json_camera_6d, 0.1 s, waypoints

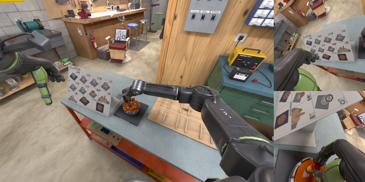R -67 71 723, -1 73 68, -56 -57 60, 13, tips 13 33 124, 25 61 126, 6 62 125, -10 40 59, -21 40 53. L -277 -8 349, 0 74 67, 22 65 -72, 96, tips 15 12 123, 21 -106 124, 4 -106 125, -13 -107 122, -28 -104 102. Base. Camera 657, 0 -74 -68
{"right": {"position": [-0.067, 0.071, 0.723], "rotation": [-0.829, 0.376, -0.414, -0.560, -0.567, 0.604], "gripper": 0.013, "thumb": [0.013, 0.033, 0.124], "index": [0.025, 0.061, 0.126], "middle": [0.006, 0.062, 0.125], "ring": [-0.010, 0.040, 0.059], "little": [-0.021, 0.040, 0.053]}, "left": {"position": [-0.277, -0.008, 0.349], "rotation": [0.975, -0.153, 0.162, 0.223, 0.655, -0.722], "gripper": 0.096, "thumb": [0.015, 0.012, 0.123], "index": [0.021, -0.106, 0.124], "middle": [0.004, -0.106, 0.125], "ring": [-0.013, -0.107, 0.122], "little": [-0.028, -0.104, 0.102]}, "base": [0.000, 0.000, 0.000]}

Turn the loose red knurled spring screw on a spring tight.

{"right": {"position": [-0.070, 0.071, 0.721], "rotation": [-0.980, -0.144, 0.138, 0.199, -0.659, 0.725], "gripper": 0.000, "thumb": [0.018, 0.051, 0.118], "index": [0.022, 0.049, 0.122], "middle": [0.006, 0.053, 0.121], "ring": [-0.010, 0.041, 0.057], "little": [-0.021, 0.041, 0.052]}, "left": {"position": [-0.277, -0.007, 0.349], "rotation": [0.975, -0.149, 0.166, 0.223, 0.658, -0.719], "gripper": 0.096, "thumb": [0.015, 0.012, 0.123], "index": [0.021, -0.106, 0.124], "middle": [0.004, -0.106, 0.125], "ring": [-0.013, -0.107, 0.122], "little": [-0.028, -0.104, 0.102]}, "base": [0.000, 0.000, 0.000]}
